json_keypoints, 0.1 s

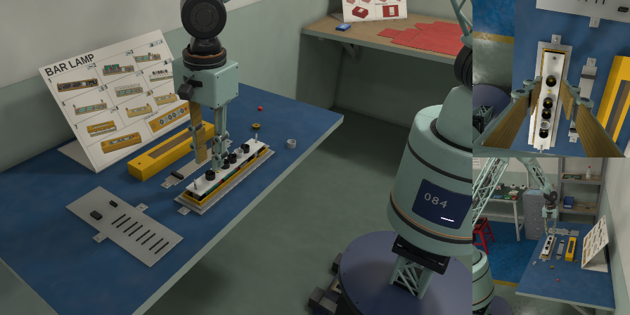R 502 -491 886, 0 -1 -100, -1 -100 1, 40. Base. Camera 1061 3 1408, -66 -49 -58, -60 80 0
{"arm": {"points": [502.9, -489.9, 1006.0, 502.7, -461.0, 885.7, 502.3, -520.7, 886.2]}, "base": [0.0, 0.0, 0.000]}

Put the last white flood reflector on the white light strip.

{"arm": {"points": [503.1, -490.2, 1018.8, 502.4, -460.8, 898.7, 502.1, -520.4, 898.9]}, "base": [0.0, 0.1, 0.000]}
